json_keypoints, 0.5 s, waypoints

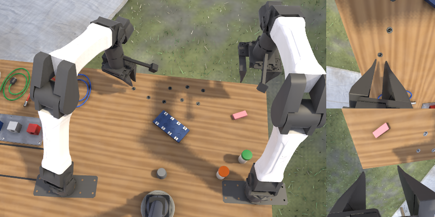R 396 -298 127, 6 2 -100, 3 100 2, 75. L 426 112 51, -2 -1 -100, -91 41 1, 20. Camera -74 -31 868, 44 3 -90, 4 -100 -2
{"right": {"points": [388.5, -301.1, 246.3, 394.3, -345.8, 125.4, 397.0, -250.9, 127.8]}, "left": {"points": [428.1, 113.3, 170.9, 407.4, 119.8, 51.2, 444.1, 103.2, 50.7]}}

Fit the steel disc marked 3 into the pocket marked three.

{"left": {"points": [423.2, 112.5, 139.3, 407.1, 119.2, 18.9, 443.7, 102.7, 19.8]}}
